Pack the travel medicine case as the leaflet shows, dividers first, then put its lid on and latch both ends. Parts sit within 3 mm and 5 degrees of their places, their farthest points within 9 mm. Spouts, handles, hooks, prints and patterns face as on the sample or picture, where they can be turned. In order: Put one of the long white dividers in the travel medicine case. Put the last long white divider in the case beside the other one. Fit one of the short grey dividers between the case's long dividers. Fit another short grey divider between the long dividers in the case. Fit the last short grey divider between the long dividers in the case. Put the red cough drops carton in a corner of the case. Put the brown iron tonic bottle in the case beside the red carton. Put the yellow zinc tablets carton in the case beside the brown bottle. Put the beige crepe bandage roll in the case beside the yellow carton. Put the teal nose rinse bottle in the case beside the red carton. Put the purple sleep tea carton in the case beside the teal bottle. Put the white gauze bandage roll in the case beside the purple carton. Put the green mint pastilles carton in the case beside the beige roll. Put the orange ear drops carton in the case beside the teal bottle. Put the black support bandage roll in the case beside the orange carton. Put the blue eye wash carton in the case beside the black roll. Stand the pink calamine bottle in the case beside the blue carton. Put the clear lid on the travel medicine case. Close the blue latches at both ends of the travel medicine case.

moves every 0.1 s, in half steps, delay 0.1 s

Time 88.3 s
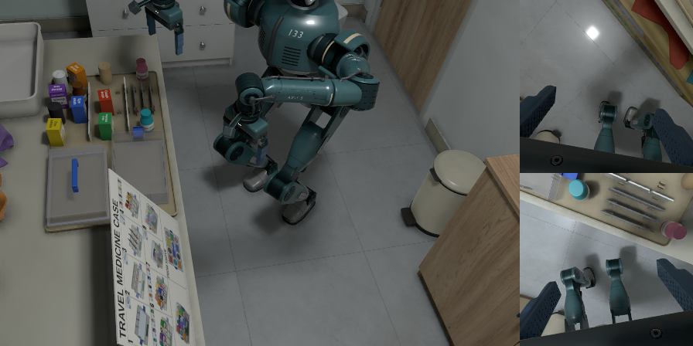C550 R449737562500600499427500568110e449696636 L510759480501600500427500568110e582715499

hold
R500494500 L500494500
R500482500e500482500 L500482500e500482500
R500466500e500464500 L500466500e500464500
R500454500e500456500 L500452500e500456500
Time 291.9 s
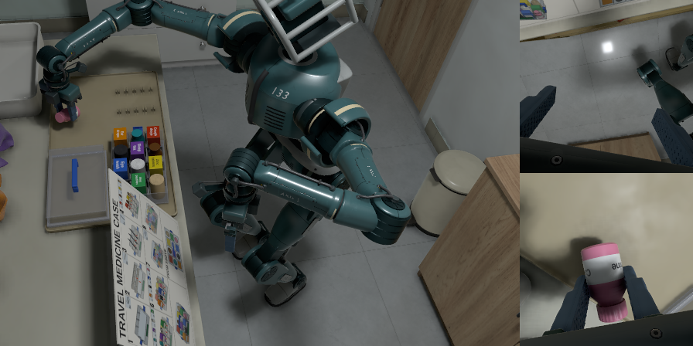C550 R376790532498600497590501457038e429724583 L508751413501600500519500598110e579706394

R508500499474500511500
R508500499474500511500
R506500498474500511500
R506498498477500512500
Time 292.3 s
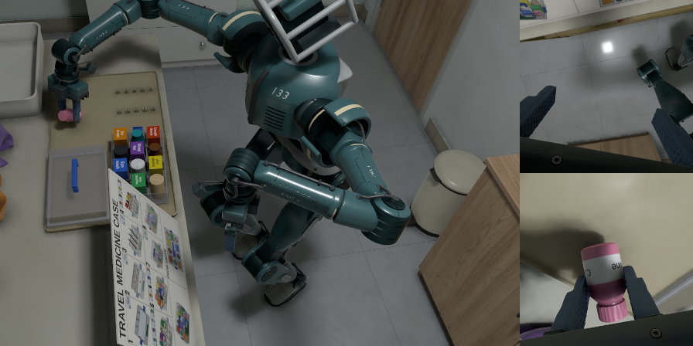C550 R377790531489597478591501458038e434726596 L508751413501600500519500598110e579706394

R508498499477500512500
R508500499476500510500
R506500500476500510500
R506498498476500510500
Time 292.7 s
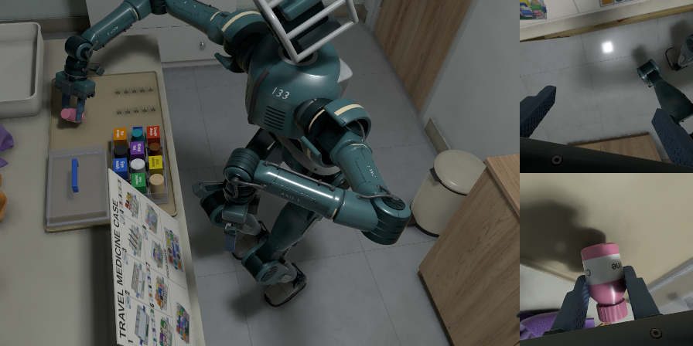C550 R379790531481590461591501458038e439728606 L508751413501600500519500598110e579706394

R508498499478498510500
R508498499478498510500
R506498500478500510500
R506498500478500510500
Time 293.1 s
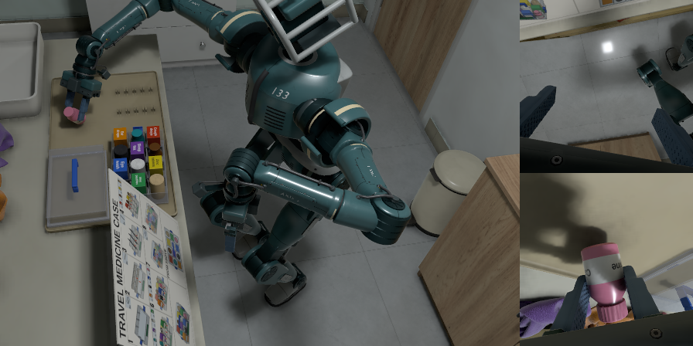C550 R380789531474580446591501458038e445729613 L508751413501600500519500598110e579706394

R506496500478500510500
R508496499480500509500
R508498499480500509500
R506498500480500509500
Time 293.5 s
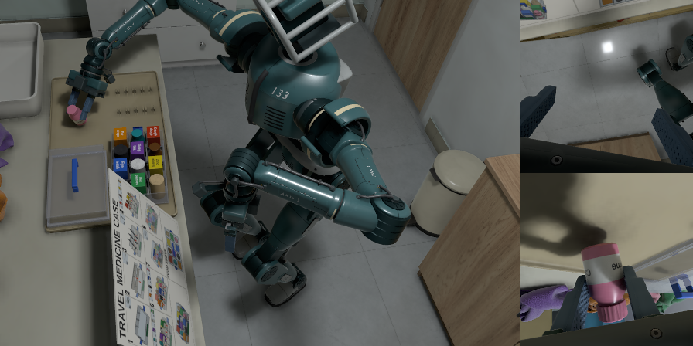C550 R382789531469568434591501458038e449730618 L508751413501600500519500598110e579706394

R506496500482500508500
R506496500482500508500
R506496500482498508500
R506498500482498508500
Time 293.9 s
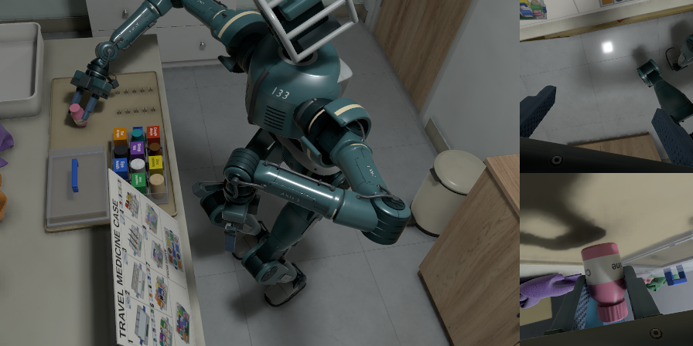C550 R383788531465556425591500458038e453730620 L508751413501600500519500598110e579706394

R506496500482500508500
R508496499484500508500
R504496501484500508500
R503496501487500506500
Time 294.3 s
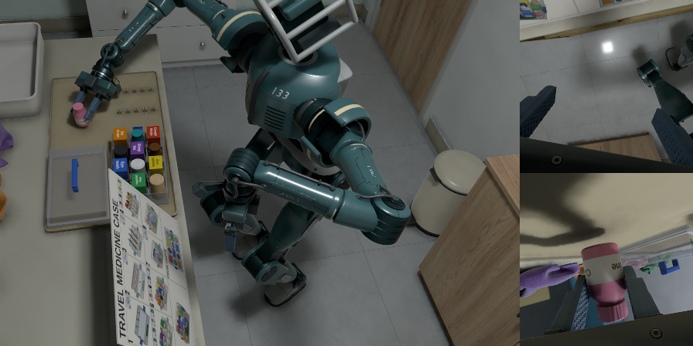C550 R385787531462544418591500458038e454731622 L508751413501600500519500598110e579706394

R503496501491500505500
hold
R500500500498500501500
hold
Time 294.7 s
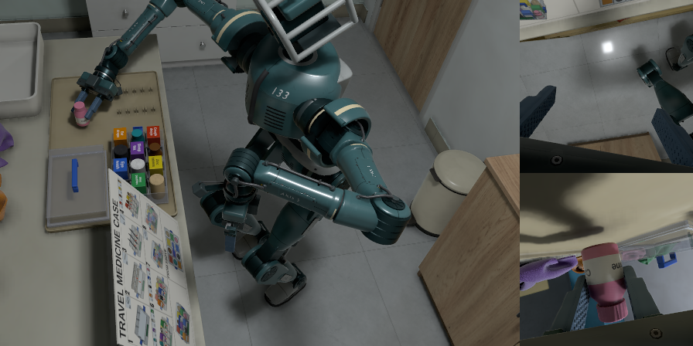C550 R385787531461538416591501458038e455731622 L508751413501600500519500598110e579706394

R500500500
R500500500
R500504500
R500512500
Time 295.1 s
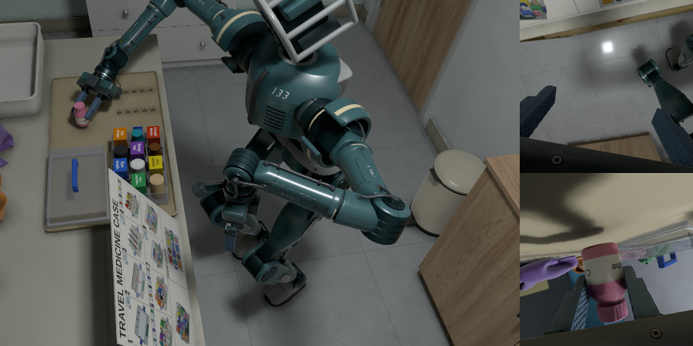C550 R385787531461538416591501458038e455731622 L508751413501600500519500598110e579706394

R501516502
R501516502
R500514500
R500514500500498500500
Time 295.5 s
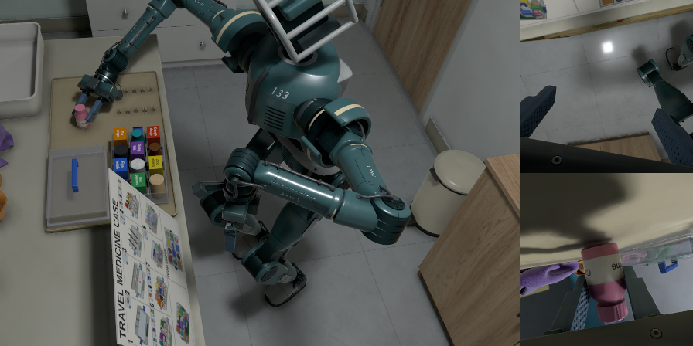C550 R385791531461538416591501458038e454731622 L508751413501600500519500598110e579706394

hold
R500504500500500500516
hold
hold
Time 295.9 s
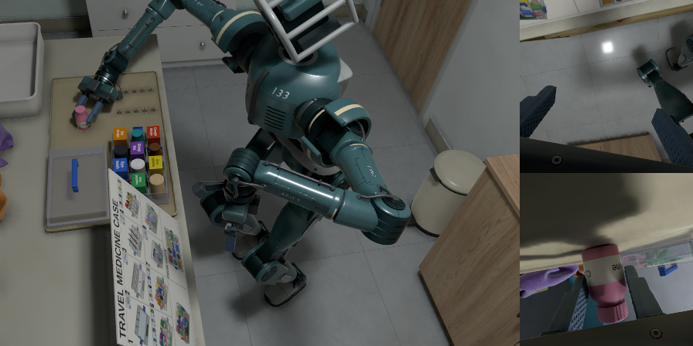C550 R385792531461538416591501459046e453732621 L508751413501600500519500598110e579706394

hold
hold
hold
R500498500504500499496
R500498500507500495500
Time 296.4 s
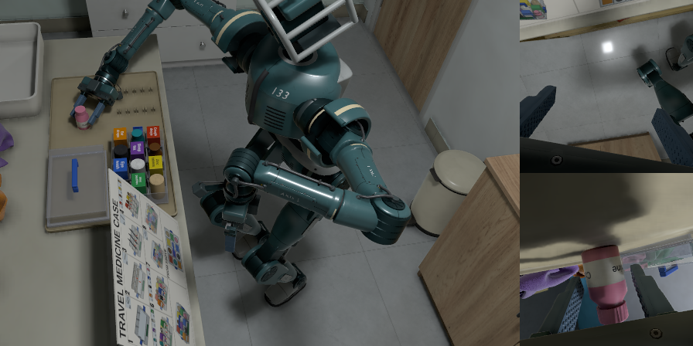C550 R385792531461538416591501458055e453732621 L508751413501600500519500598110e579706394

R502496499511500494500
R500494500514502493500
R500494500516502492500
R500494500516502492500
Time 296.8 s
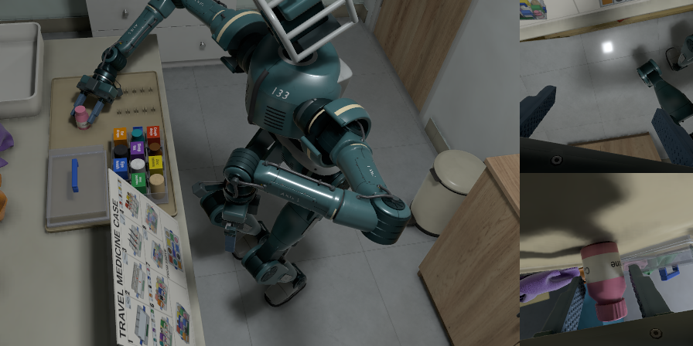C550 R385791531463546419591500458051e454731621 L508751413501600500519500598110e579706394

R500494500518502492500
R500492500518502492500
R498492501520502491500
R498494501520502491500
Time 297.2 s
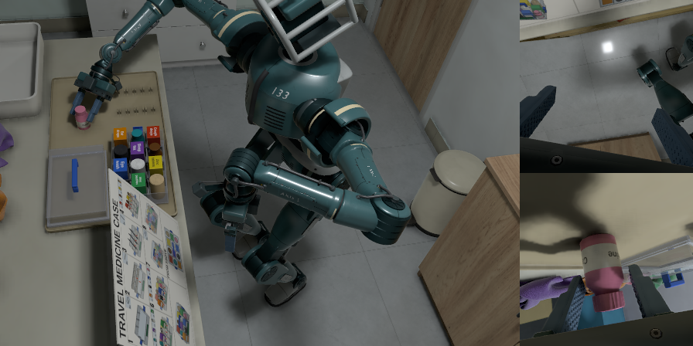C550 R385789531465558427590501457051e453730621 L508751413501600500519500598110e579706394

R498492501520502491500
R499492503519502489500
R501492502519502489500
R500490500520502491500
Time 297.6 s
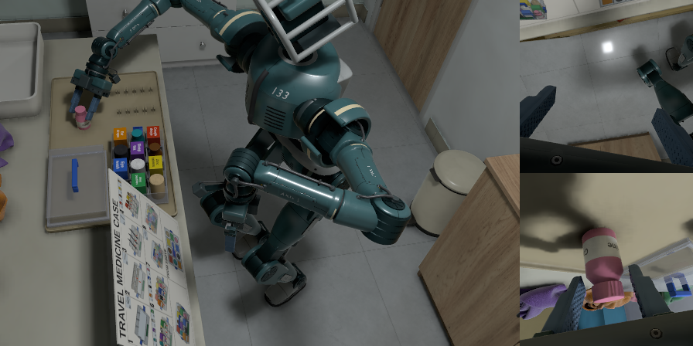C550 R385788531468571437590501456051e451730619 L508751413501600500519500598110e579706394

R500490500522502490500
R501490502521502488500e476490479
R499488503521502488500e475488477
R501488502521502488500e476490474
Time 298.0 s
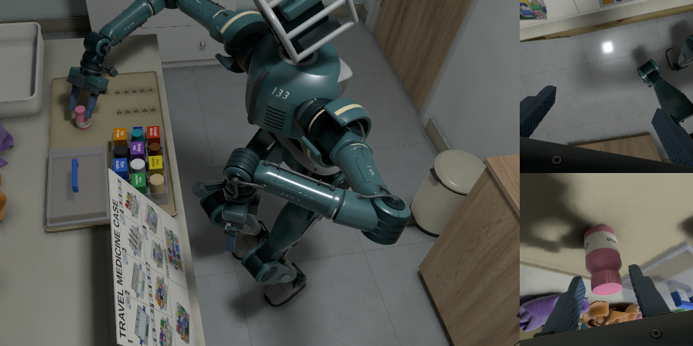C550 R385785531474582449589501455051e447728616 L508751413501600500519500598110e579706394

R501488502523502488500e476490472 Le501500502
R503488501523502488500
R501486502523502488500
R501486502523502488500
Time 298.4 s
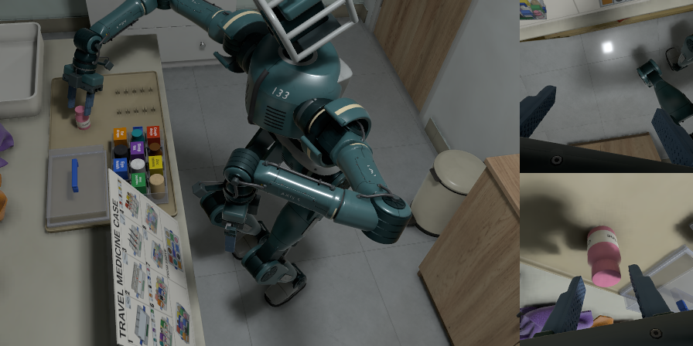C550 R385783532481592465588500453051e442726610 L508751413501600500519500598110e580706395

R503486501525502487500
R503486501525502487500
R501486502524502485500
R501484502524502485500
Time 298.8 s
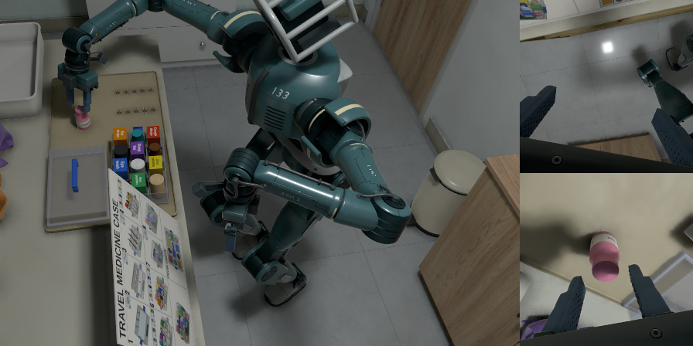C550 R386780532490598482588501452051e437723601 L508751413501600500519500598110e579705395

R501484502521502488500
R503488501516502492500
R503496501509500495500
R500498500
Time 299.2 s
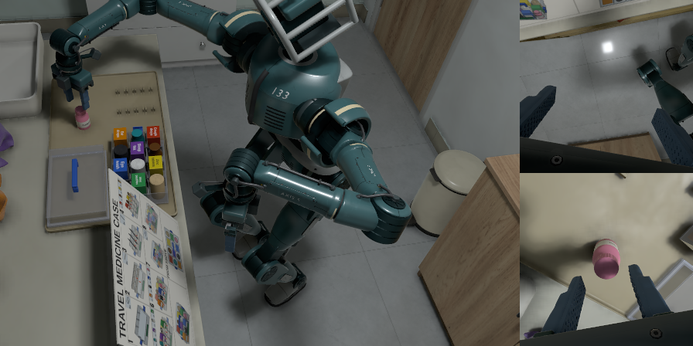C550 R386777533499600498587500451051e433721593 L508751413501600500519500598110e579705395

hold
hold
R500512500500500500494
R499526503
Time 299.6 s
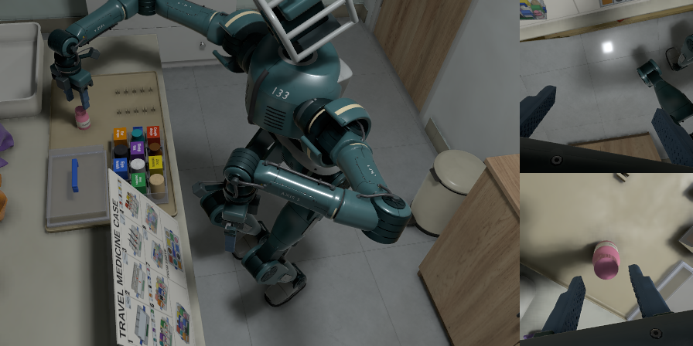C550 R386776533500600499587500451051e432721592 L508751413501600500519500598110e579705395

R499534503
R498534501
R500530500
R500524500
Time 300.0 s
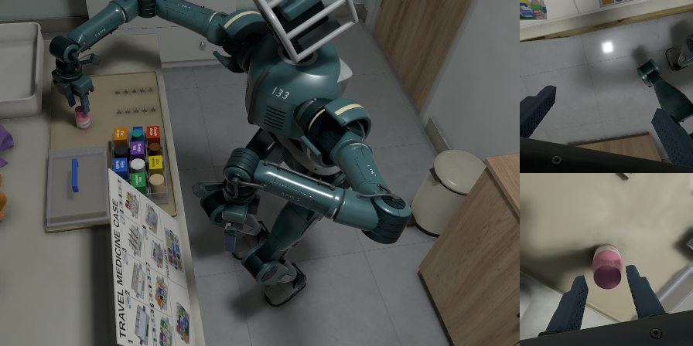C550 R386783533500600499587500451045e432723592 L508751413501600500519500598110e579705395

R500514500
hold
hold
R500500500500500500481
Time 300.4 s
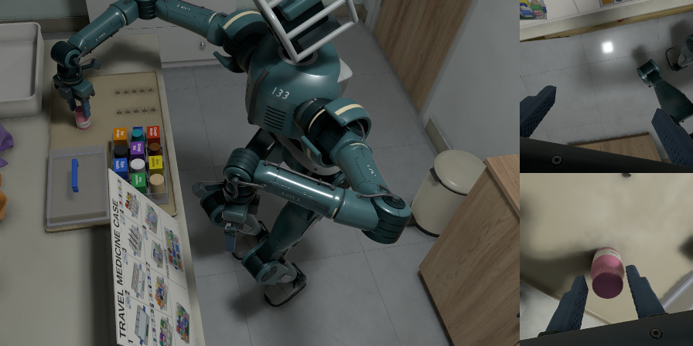C550 R386786533500600499587500451045e432724592 L508751413501600500519500598110e579705395

hold
hold
hold
hold
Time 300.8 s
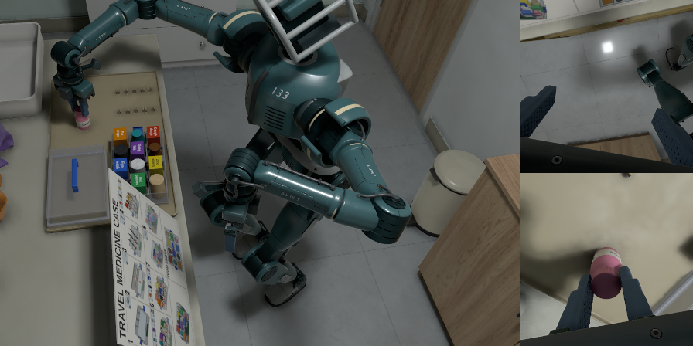C550 R386786533500600499587500451030e432724592 L508751413501600500519500598110e579705395

hold
R500498500500500500494
R500490500
R500482500
R500476500
R500472500
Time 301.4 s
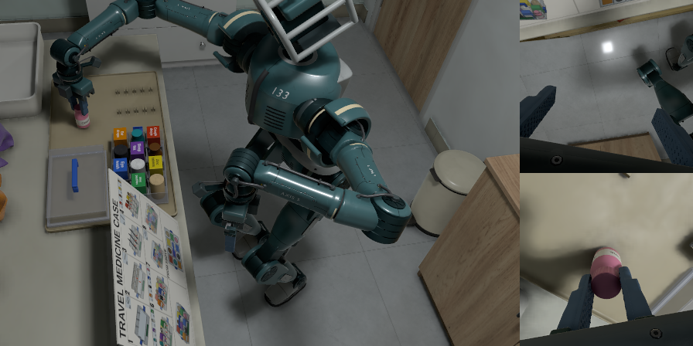C550 R386784533500600500587500451029e432723592 L508751413501600500519500598110e579705395

R500474500
R500480500
R500488500
hold
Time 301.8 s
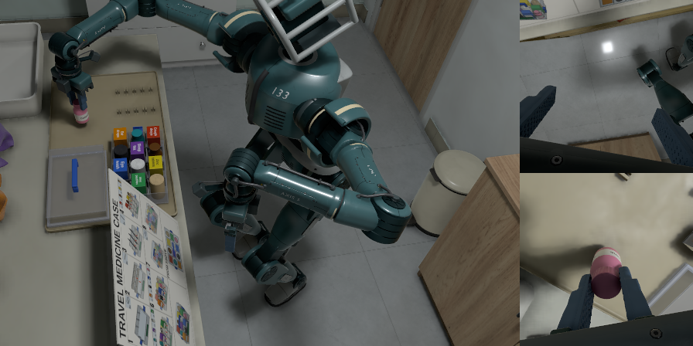C550 R386779533500600499587500451029e432722592 L508751413501600500519500598110e579705395

hold
hold
R500484500e503486501
R500464500
R501438497
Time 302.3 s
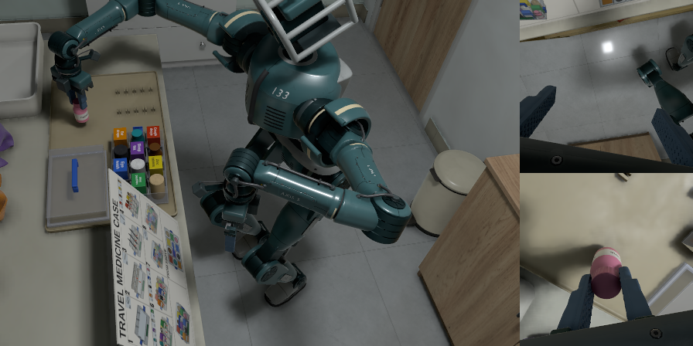C550 R386777533500600499587500451029e432721592 L507751413501600500519500598110e579705395

R506422492500504500500
R520432468500512500500
R537456441500522500500
R547480422500528500500
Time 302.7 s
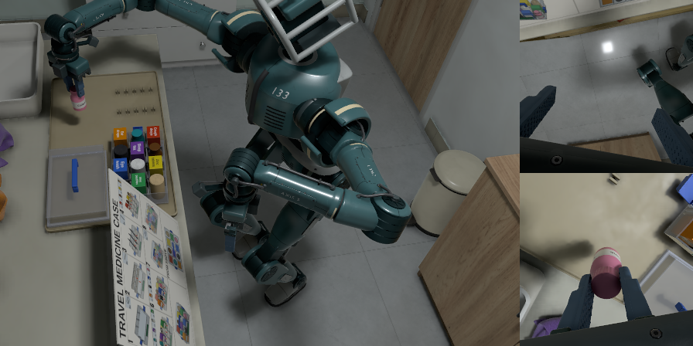C550 R388763530500600499585500447029e432716590 L508751413501600500519500598110e579705395

R552498417500530500500
R553508414500532500500
R553510414500532500500e489486444
R553508414500532500500
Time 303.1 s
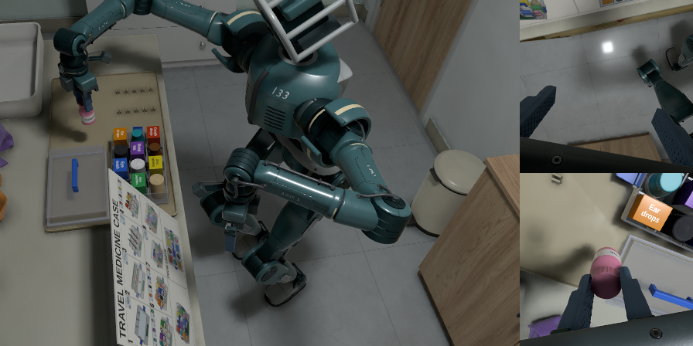C550 R399761512499600500571500429029e430714581 L508751413501600500519500598110e579705395

R555506413500532500500
R553508414498532501500
R553508414497534499500
R553506414499532498500
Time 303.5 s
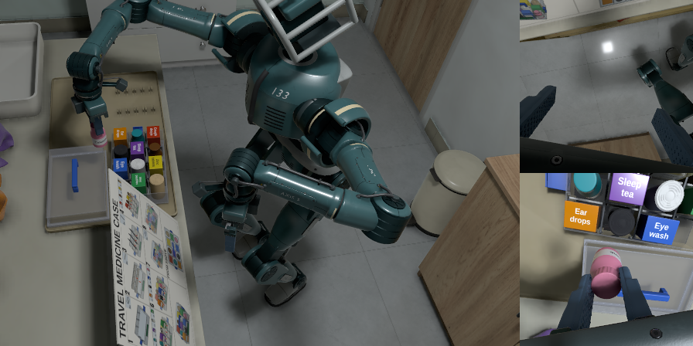C550 R411763493499600500552500414029e428711566 L508751413501600500519500598110e579706395

R553506414500532500500
R552508417500532500500
R548506424498528501500e514490430
R535504443498522501500
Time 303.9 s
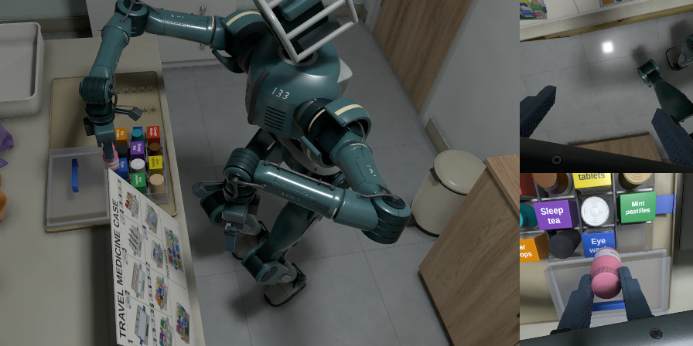C550 R422765474500600500529500404029e429710549 L508751413501600500519500598110e579705395

R523502462500514500500
R511502482500506500500
hold
hold
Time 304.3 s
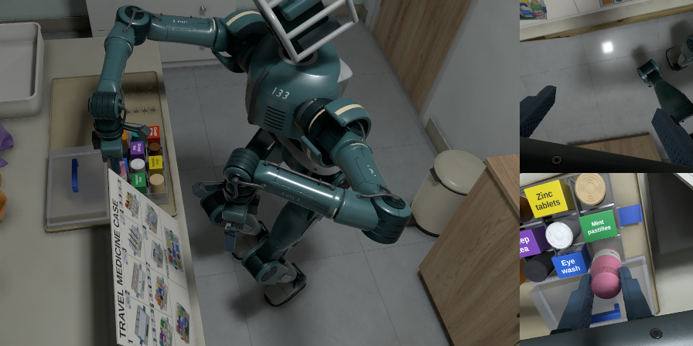C550 R428765465500600499518500402029e431709540 L508751413501600500519500598110e579705395

hold
R501516502
R501534502
R500550500
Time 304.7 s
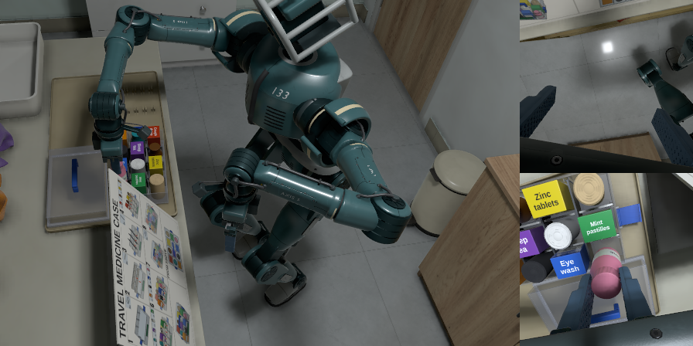C550 R428767465499600499518499402029e431710541 L508751413501600500519500598110e579705395

R500558500
R500558500
R501554502
R501540502
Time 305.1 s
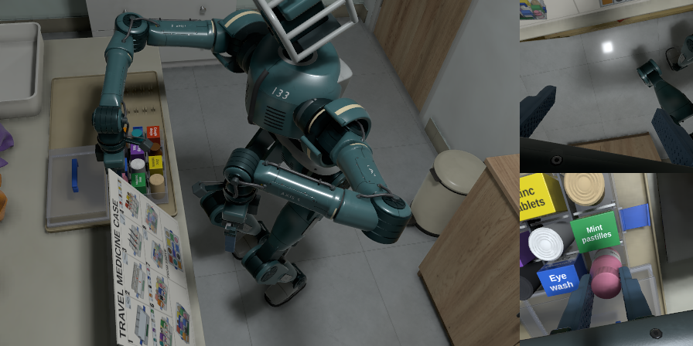C550 R428779465499600499518499402029e430715540 L508751413501600500519500598110e579705395

R500526500500500500510
R500514500500500500509
hold
R500500500
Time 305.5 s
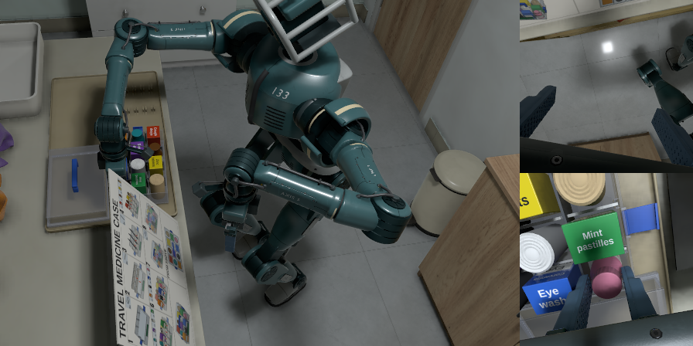C550 R428785465499600499518499402038e430719540 L508751413501600500519500598110e579705395

hold
hold
R500480500 L495504504500496500460
R498460501 L489510506500488500460
R492448503500492500500 L482518510500480500460
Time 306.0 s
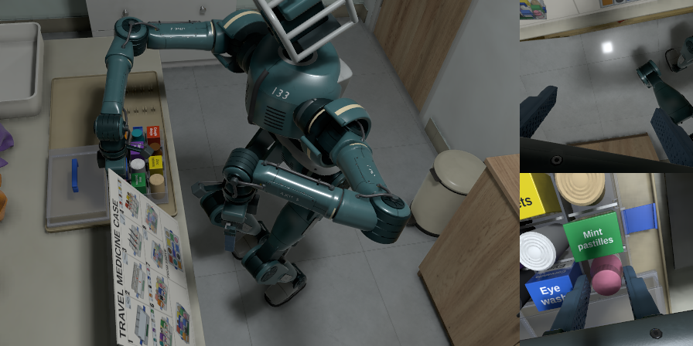C550 R428782465499600499518499402038e430718540 L507751413501600500516500599103e579705395

R486452503500482500490 L476522515500474500460
R480468505500472500500 L472526516500468500460
R477488506500466500500 L470528517500466500463
R475498507500466500500 L470530517500466500500
